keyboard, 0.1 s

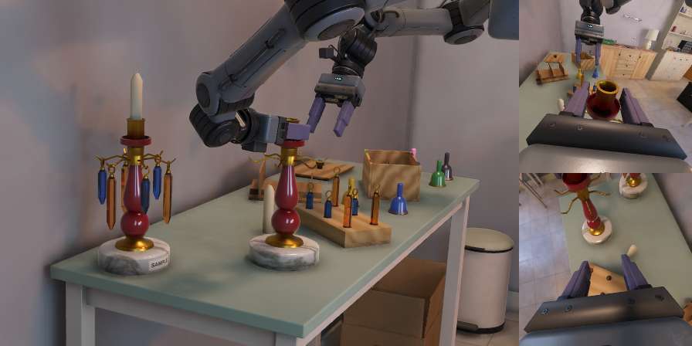R 152 281 1751, -34 78 -53, -84 0 54, 56. L 70 258 1561, 66 16 74, 74 0 -67, 56. Base. Camera 518, 1 22 98, 100 -4 0

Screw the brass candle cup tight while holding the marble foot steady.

-
